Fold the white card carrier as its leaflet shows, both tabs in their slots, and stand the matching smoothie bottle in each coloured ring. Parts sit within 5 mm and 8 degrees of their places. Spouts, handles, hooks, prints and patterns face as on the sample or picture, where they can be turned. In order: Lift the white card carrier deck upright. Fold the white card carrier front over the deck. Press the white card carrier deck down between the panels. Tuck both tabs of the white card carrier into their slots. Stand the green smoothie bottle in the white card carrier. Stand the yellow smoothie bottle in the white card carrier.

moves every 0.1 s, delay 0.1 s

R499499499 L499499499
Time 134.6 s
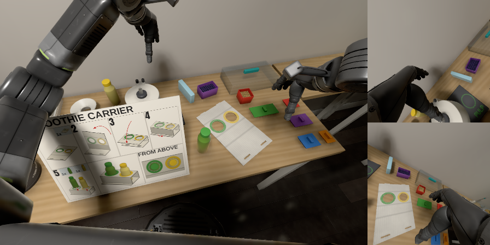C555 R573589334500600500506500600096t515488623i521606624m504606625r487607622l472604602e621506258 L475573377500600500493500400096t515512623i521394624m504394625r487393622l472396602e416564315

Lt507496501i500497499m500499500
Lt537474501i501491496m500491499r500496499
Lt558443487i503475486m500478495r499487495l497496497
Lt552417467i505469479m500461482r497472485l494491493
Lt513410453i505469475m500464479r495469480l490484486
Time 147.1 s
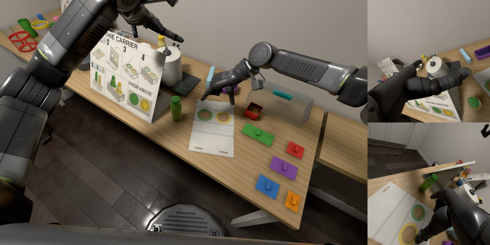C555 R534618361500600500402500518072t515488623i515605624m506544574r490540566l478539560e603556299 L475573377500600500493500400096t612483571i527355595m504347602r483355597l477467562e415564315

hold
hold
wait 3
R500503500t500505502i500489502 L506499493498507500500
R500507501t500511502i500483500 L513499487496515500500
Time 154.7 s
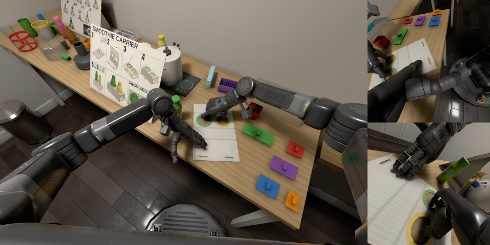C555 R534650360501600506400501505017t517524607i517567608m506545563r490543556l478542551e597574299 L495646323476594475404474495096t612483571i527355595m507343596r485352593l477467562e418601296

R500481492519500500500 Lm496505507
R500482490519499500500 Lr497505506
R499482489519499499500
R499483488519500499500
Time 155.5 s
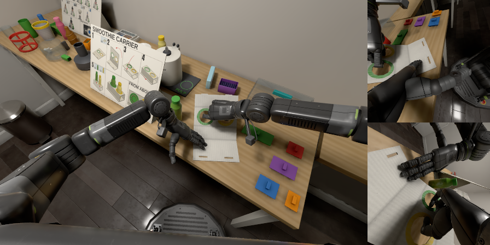C555 R534636355502582557400500504017t517524607i517567609m506545563r490543556l478542551e615567287 L494647324478594476403476495096t612483571i527355595m508341594r485350591l477467562e416602296

R498489482519500500500
R498490481519500500500
R498491480519500500500
R498493480519499500500
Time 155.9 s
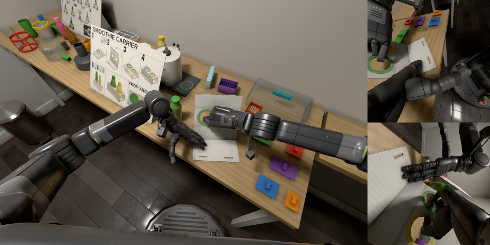C555 R533631350503564577400500504017t516524607i517567609m506545563r490543556l478542551e620579274 L494647324478594476403476495096t612483571i527355595m508341594r485350591l477467562e416602296

R498495480519499499500
R498496480520500499500
R499498483515500500500
R499500490508500500500
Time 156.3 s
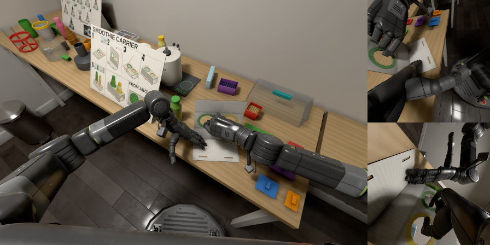C555 R533627343503541591400500503017t516525607i517567609m506545563r490543556l478542551e620592259 L494647324478594476403476495096t612483571i527355595m508341594r485350591l477467562e416602296

hold
Lm497506508
hold
Rt501508497i502490495r500500499
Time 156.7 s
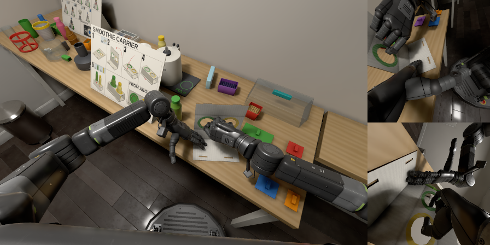C555 R533626341503534594400500503017t516525607i517567609m506545563r490543556l478542551e620595254 L494647324478594476403476495096t612483571i527355595m508341594r485350591l477467562e416602296

Rt501504499i501495498
R499501499t500499500i500501500r500500501 Lm496506508
R499500498r500500501
Rt500498500i500503500
R500499499t500493500i499508500m500499505r500500503l501499504
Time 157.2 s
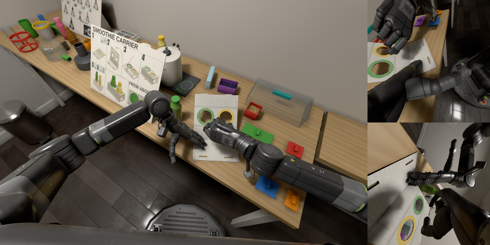C555 R533627340503534594400499503018t516524607i517568609m506545563r490543557l478542551e620596254 L494647324478594476403476495096t612483571i527355595m508341594r485350591l477467562e416602296

R500499500t499488504i498512502m500498507r500498506l500499503
R495487503494500501500t498485511i498516510m500499508r500499504l501498506
R487471507487501502500t499485515i499516516m500499507r500500503l500499503
R484464510482501503500t500483513i499517513m500500505r500498503l500500503
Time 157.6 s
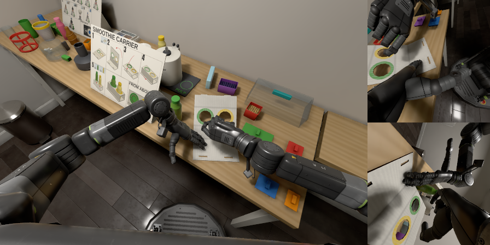C555 R530621341503542591400498504042t515508617i515586619m506544571r490542562l479539556e621590261 L494647324478594476403476495096t612483571i527355595m508341594r485350591l477467562e416602296

R484468512480501503500t501482507i500513507r500498504l500500502
R488474517479501504500t502486501i501510501r500499503
R492482522479501505500t500492499i501509498e493465536
R496488526480502506500t499495499l501500501e492468530
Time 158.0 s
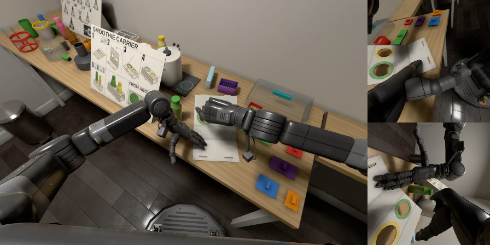C555 R526612346502563578400495506066t516491624i515601625m506543574r490540565l478539558e620580274 L494647324478594476403476495096t612483571i527355595m508341594r485350591l477467562e416602296

R497490529481502507500
R497491529480502507500
R497492529480502507500
R497492529481502507500
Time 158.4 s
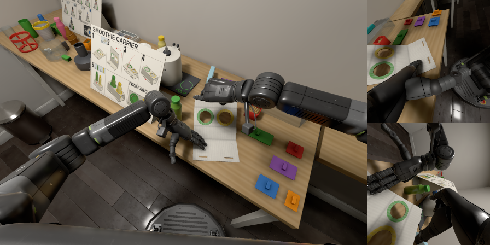C555 R524609357497582557401488511070t515488623i516601625m506543574r490540566l479540559e616568286 L494647324478594476403476495096t612483571i527355595m508341594r485350591l477467562e416602296

R497493529481502507500
R497495531481502507500
R497499533481501507500
R496507535482500507500
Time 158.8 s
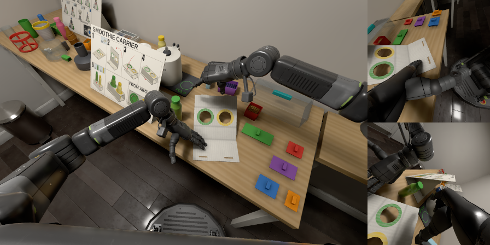C555 R523607369490594533403483518070t515488623i516601625m506543574r490540566l479540559e607564295 L494647324478594476403476495096t612483571i527355595m508341594r485350591l477467562e416602296

R496516535484499507500
R496523533487498506500
R498529525489498505500
R499534515491499504500
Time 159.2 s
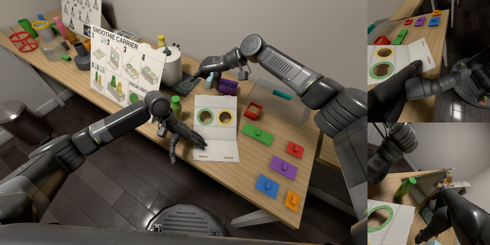C555 R521616382479597510405477520070t515488623i516601625m506543574r490540566l479540559e585571306 L494647324478594476403476495096t612483571i527355595m509341594r485350591l477467562e417602296

R501536508492499503500
R501532504494499502500
R501520502
R501507501499500500500
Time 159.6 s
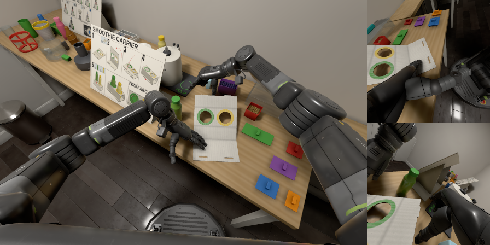C555 R520628384475597501405475520070t515488623i516601625m506543574r490540566l479540559e573574309 L494647324478594476403476495096t612483571i527355595m509341594r485350591l477467562e417602296

hold
hold
hold
hold
R500490492499504498500
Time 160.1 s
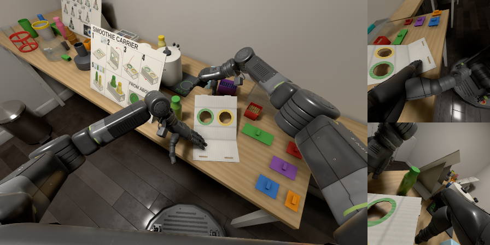C555 R520629384475597500405476520070t515488623i516601625m506543574r490540566l479540559e571574309 L494647324478594476403476495096t612483571i527355595m509341594r485350591l477467562e417602296

R500480484498507497500e546495491
R501475479497509496500
R500475479495512495500
R497477480494515494500
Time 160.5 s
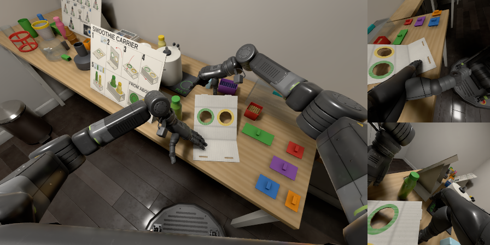C555 R520621379480598500407481531070t514488623i516601625m506543574r490540566l479540559e588570305 L494647324478594476403476495096t612483571i527355595m509341594r485350591l477467562e416602296

R497481483493517494500t502500500
R498484484493518494500
R499487484494517494500
R500489483494517493500t502500500
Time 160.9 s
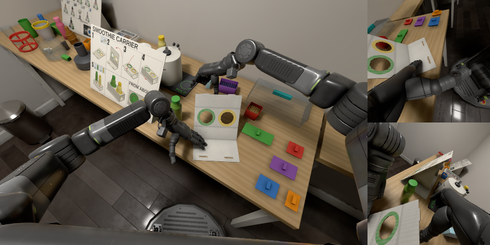C555 R520614371489599494416493553070t514488623i516601625m506543574r490540566l479540559e596561303 L494647324478594476403476495096t612483571i527355595m509341594r486350591l477467562e416602296

R500490483494518493500
R502492484494518493500t502500500
R503494484493518494500e503479500
R504495484493518494500
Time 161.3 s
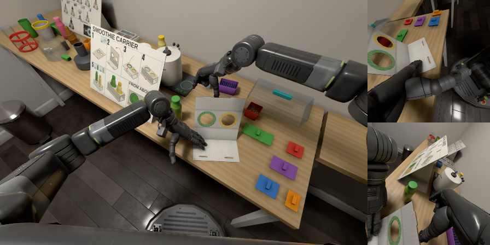C555 R521611365496599489429505570069t515488623i516602625m506543574r490540566l479540559e598554303 L494647324478594476403476495096t612483571i527355595m509341594r485350591l477467562e416602296

R504495484493518494500
R504496482493518495500
R504498479494518495500
R505499476494518495500t502498499
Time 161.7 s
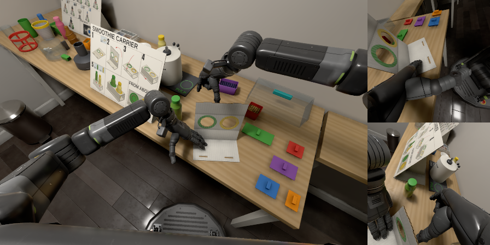C555 R523609357500598479453518586069t515489623i516602625m506543574r490540566l479540559e600546302 L494647324478594476403476495096t612483571i527355595m509341594r486350591l477467562e416602296

R505501474494518495500
R506503474493518495500t502498499
R506506475492517495500t502498499 Lr497505506
R506510475490517495500t504499500e496496502
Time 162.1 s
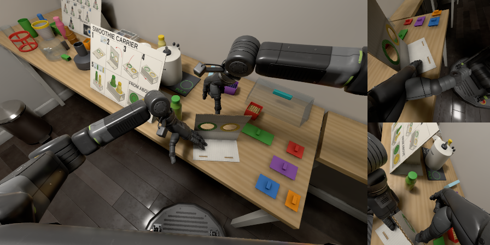C555 R525610346500596471477529593067t515490623i516602625m506543574r490540566l479540559e600544302 L494647324478595476403476495096t612483571i527355595m508341594r486350591l477467562e416602296

R505514473489516494500t503500500
R505518473489513495500t503501500 Lm497507509
R505523472489510496500 Lr496504506
R504525474492507497500
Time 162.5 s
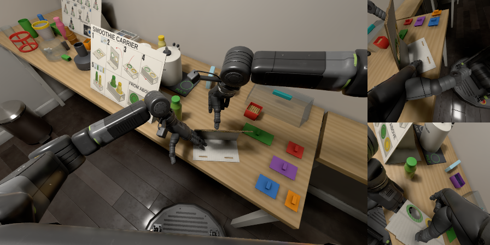C555 R527615337499591458497542591066t517491623i516602625m506543574r490540566l479540559e599545302 L494647324478595476403476495096t612483571i527355595m508341594r486350591l477467562e416602296

R502526476t502500500
R502524480504501499500t501500500
R502520485512500500500t499500500
R502515490517499500500e508505495 Lm497507509
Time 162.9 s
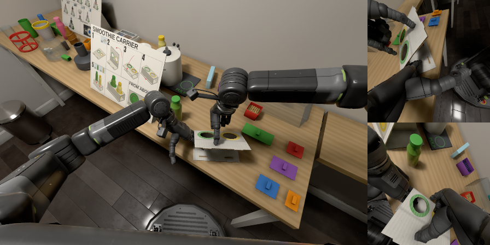C555 R528625327499589454504546589066t519492623i516602625m506543574r490540566l479540559e600550302 L494647324478595476403476495096t612483571i527355595m508341594r485350591l477467562e416602296

R503513492519499499500e504506497 Lr497506507
R503514492520500499500t497501500i500505499e502510498 Lm498509511r497507509
R503515493520500499500 Lm498510513
R503515495519499499500t497501500i501504499 Lm498510513r497510513
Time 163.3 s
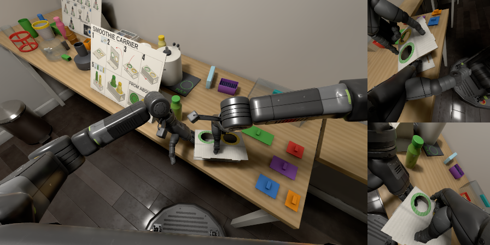C555 R529630324500598478504522598067t518491623i515604624m506543574r490540566l479540559e603552300 L494648323478594476403476495096t612483571i527355595m508338590r485347586l477467562e416602295

R502516497519499499500 Lr497512516
R502517500519499500500t497501500 Lm497511516
R501518506518500500500i501497501
R501516509514500499500i501496502 Lm498510515r497511515
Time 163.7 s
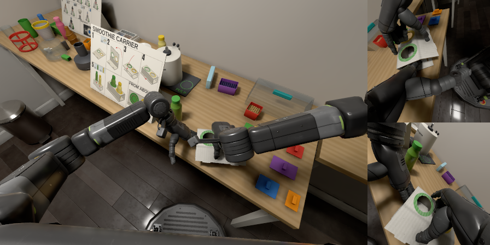C555 R529635324501600505504495600071t514491622i515610622m506543574r490540566l479540559e602560300 L494648324478594475403476494096t612483571i526356596m508337589r485347586l477467562e416602295

R501511507508500499500t502502500i501495502 Li501498497m497510514
Li501497497
Rt503502501i500496502 Lm497509512
Rt503502501 Li502496495r497510513
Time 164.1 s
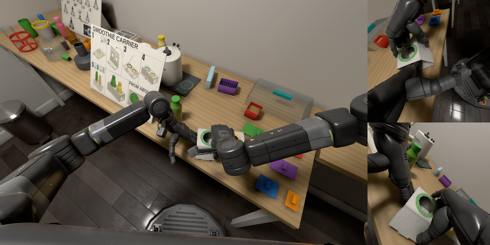C555 R529639326501599516503484599070t513490622i516608623m506543574r490540566l479540559e601565299 L494648324478594476403476494096t612483571i525357598m509339591r485348588l477467562e416602296

Rt503502501i500495502 Lm496507510
Lr497510512
Rt502507503 Lr497511513
R503502501501502500500t501515504i499493502 L497508498498500506500i502497496m495507509
R506502499501504500500t501517504i499491503m500500497r500500498l500500498e500500500 L497511498498500503500
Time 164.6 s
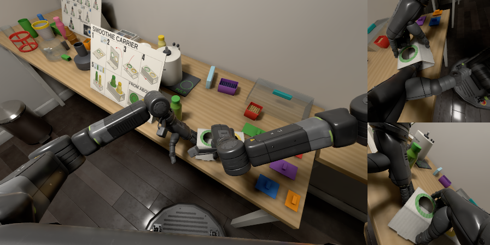C555 R529639327501599517504483598072t514488622i516607623m506543574r490540566l479540559e601565299 L494648324479595476403477494096t612483571i525356597m509340593r485349590l477467562e416602295

R509502498501505499500t501516503r500500497 L496512498497501502500
R510501499500505499500t499512501i499490503m500500497l500500498 L496514498497500501500i502497496m495506507
R509502498500504499500m500500498 L495515498497500500500m496505507
R506503497t496509501r500501499l500500499 L495515497497500500500m496505506r498510512
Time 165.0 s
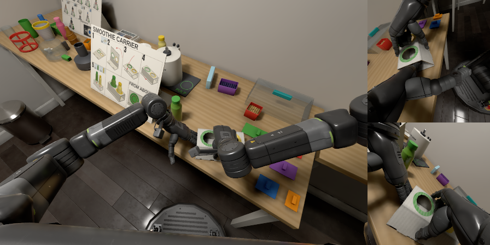C555 R532639326502598517509483598066t517495624i517607623m506544571r490540563l479540557e602566299 L495650324487596476401485495096t612483571i527355595m508341595r485350591l477467562e414604292

R504504497i499489503 L495513497497500503500i500500499
R503505497 L496511498m497504505
R503508497500501499500t498508501r500500499
R503511497502501499500t499508501i499490503m500500499 Li500499498
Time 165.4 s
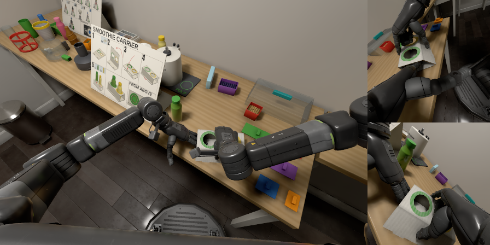C555 R532639325502598518510481598066t515495624i517607623m506544570r490541562l479540556e601567299 L495651324492597476401491495096t612483571i527356597m507342596r484350591l477467562e414605291

R503512498r500500499l500500499 Lr498510512
R503511499500500499500t501510502i498489504m500500498r500501498l500501498 Lm497503504
Rm500500498
Lr499511512
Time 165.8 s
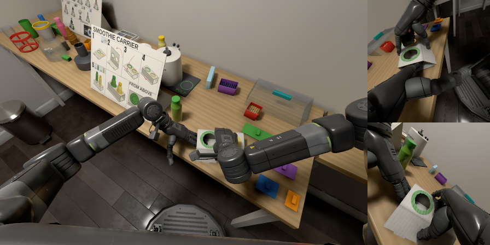C555 R532640325502598521511479597068t514495624i517612621m506544569r490541561l478540555e601568299 L495651324492597476401491495096t612483571i527358598m507342596r484350592l477467562e414605291

hold
R503510497m500500501r500499501l501500501
R503510495 Lm497503503
R503510494t501510501m500500502
R503510492l500499501
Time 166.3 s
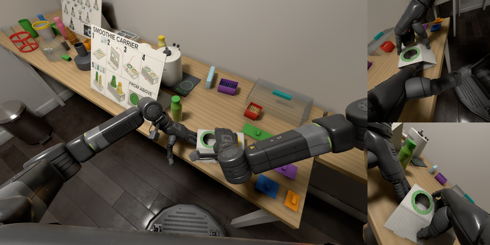C555 R532640324502598521510479597067t514496624i516613621m506544568r490541561l479541555e601568299 L495651324493597476401491495096t612483571i527358599m507342596r485351592l477467562e413605291

R503510493 Lm497502503
hold
hold
hold
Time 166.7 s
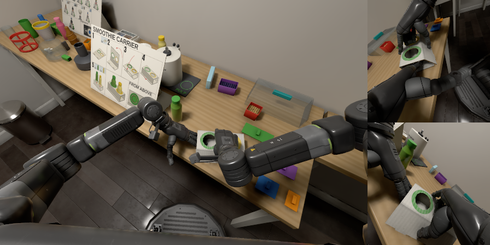C555 R532640323502598521510479597066t514498624i516613621m506544569r490541561l479540556e601569299 L495651324492597476401491495096t612483571i527357598m507341595r485351592l477467562e413605291

Rt499495499i500501500l501500500 Lr498511513
Rt499492499
Rt499490498i500499500
Rt500494499
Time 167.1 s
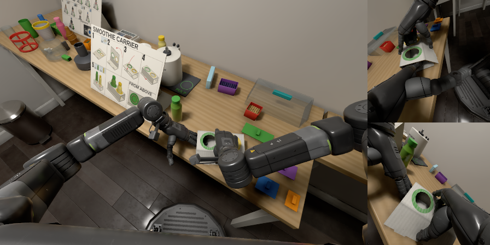C555 R532641322502598521510479597075t514491623i517617619m506544569r490541561l479540556e601569299 L495651324492597476401491495096t612483571i527357598m507341595r485350591l477467562e413605291

Rt502500500 Lm497502503
Rt502503501
hold
hold
R501505500 L496509498m498503503r499512514
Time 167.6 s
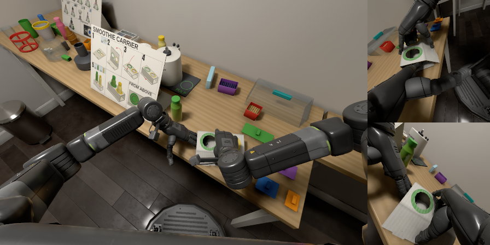C555 R532641322502598522510478597077t515488623i517617619m506544569r490541561l479540556e601570299 L495651324492597476401491495096t612483571i527357598m507341595r485350591l477467562e413605291

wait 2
R502505501 Lr498512514
R502506503 Lm497502502
R502507503499500499500
R502509501501501499500i500493503 L496509498496500507500
R501510500502501499500t501504501
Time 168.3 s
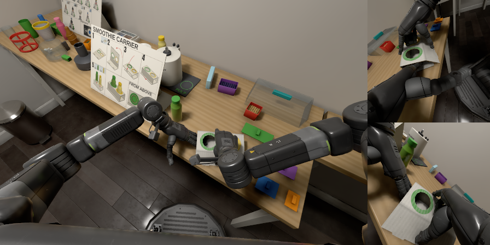C555 R532642323503597522510478597078t515487622i517616619m506544569r490541561l479540556e601570299 L495651324492597476401491495096t612483571i526358599m507341595r485350591l477467562e413605291

R502512500502500499500t501504501e496506501 Lm498501502
Lm498501501r499513514
hold
R502512501
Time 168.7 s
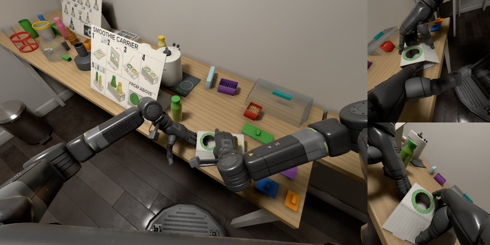C555 R532642323502597525510475596079t514486622i517616619m506544569r490541561l479540556e600570299 L495651325492597475401491495096t612483571i526358599m507341595r485350591l477467562e413605292

hold
R502511501t501503501i500493504
R503509501498500499500t500501500i500498501 L496507498497500510500
R503506502497500499500t500499500i500501500 L497504498498500513500
R502501503496501499500t500499500 L497502498498500515500m498501501
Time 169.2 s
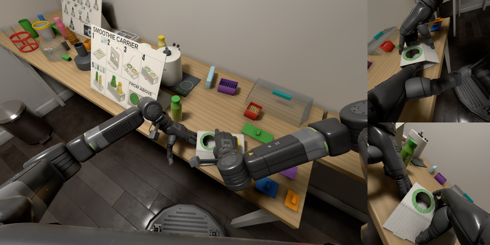C555 R532642322502597523510477597079t514486622i516617619m506544569r490541561l479540556e600570299 L495651324491596475401490495096t612483571i526358599m507341595r485350591l477467562e414605292

R502497503495500500500t500498500 L497501498498500515500
R501495502495500500500 L498501497497500515500
R501494501495500500500i500498501 L498501497498500515500i501496494m497502503r498514515
R501494501495500500500 L498500497498500515500i500497496m496503504r498513515
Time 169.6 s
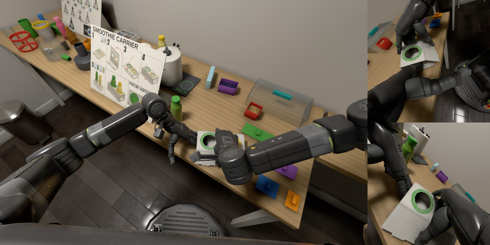C555 R532641322502599516511484598084t514482621i517617619m506544569r490541561l479540556e602567298 L494648324481595476402479495096t612483571i526358599m508340594r486350591l477467562e416602295

R501493502495500500500i500499500 L498500497498500515500
Rt500503501 L498502498498500513500i500498497e511493513
Rt500504502 L498505498r497512513
Ri500502499 Lr496511512
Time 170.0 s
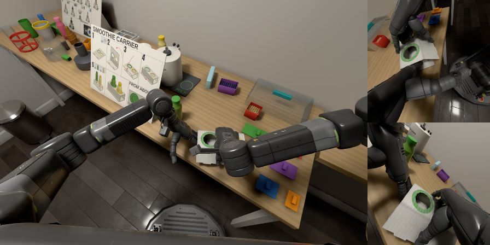C555 R532638322502599511511489599083t513481620i516614620m506544569r490541561l479540556e603565298 L494646324474594476404472495096t612483571i526357598m508341594r486351593l477467562e417601297

Rt501505502
Lm497503504
R501501501t502515505i499483506m500500504r500500504l500500503 Lr496510511
R501501503502499500500t501513505m500500503r500500503
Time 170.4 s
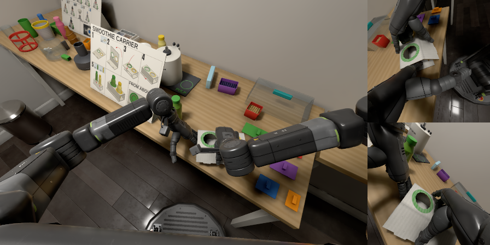C555 R532638322502599510511489599083t514482620i516615620m506544569r490541561l479540556e603565298 L494646324474594476404472495096t612483571i526358599m508341594r486351593l477467562e417600298

R502503504503499500500t501513505i499484506m500500502l500500502e500499500
R502505502503499500500t500510503
R502506502502499500500t499510503i500491503m500500499r500500499l500500499
R502506502502499500500i500493502 L498507498
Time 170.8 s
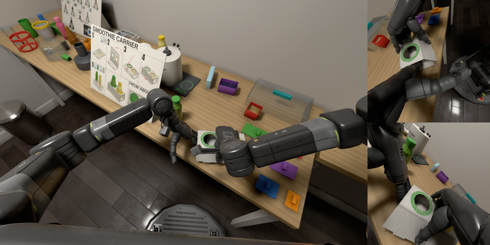C555 R533638324502599514510485598073t515486622i516606624m506544572r490541564l479539558e603565298 L494646324474594477404472495096t612483571i526358599m508341594r486351593l477467562e417600298

R502506502502499500500
R502505502 Lm497503504
R502505501t498510503 Lr496510511
hold
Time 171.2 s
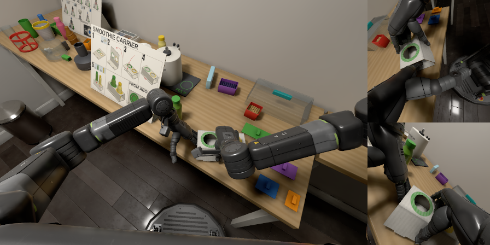C555 R533639325501598518509482598072t515487623i515604624m506544571r491541563l479539557e603565298 L494646324474594476404472495096t612483571i526358599m508341594r486351592l477467562e417600298

Lr495509511
Rt497510503i501495502 Lm498503504
R502505500500500499500 L498506498498500509500
R502505500501500499500 L498506498498500510500r495509510
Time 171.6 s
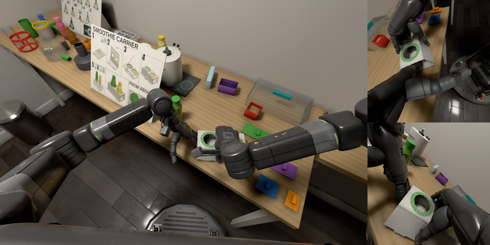C555 R533639325501598518509482598071t515488623i515604624m506544571r491541563l479539557e603566298 L494646324474594476404472495096t612483571i526358599m508341594r486351592l477467562e417600298

hold
R502504501502499500500t496508502 Lr495510511
hold
R502504501502500499500
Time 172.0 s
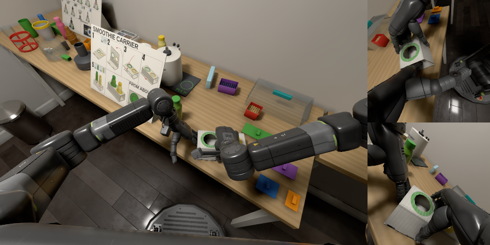C555 R533639325501598520508480598069t514490623i516604624m506544571r491541563l479539557e603566298 L494646324473593476405471494096t612483571i526358599m509340593r486351592l477467562e418600298

R502503501502500499500
R501503501
hold
hold
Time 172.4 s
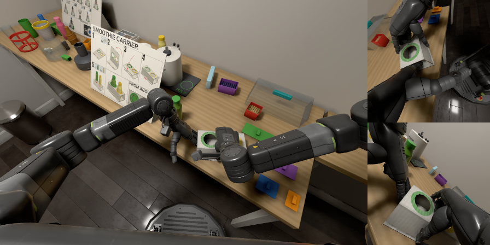C555 R533640325502597522508478597068t513490624i516604625m506544571r491541563l479539557e603567298 L494646324473593476405471494096t612483571i526358599m509340593r486351592l477467562e418600298

Rt499502501 Lr495509511
Rt501509500
Lm498504505
hold
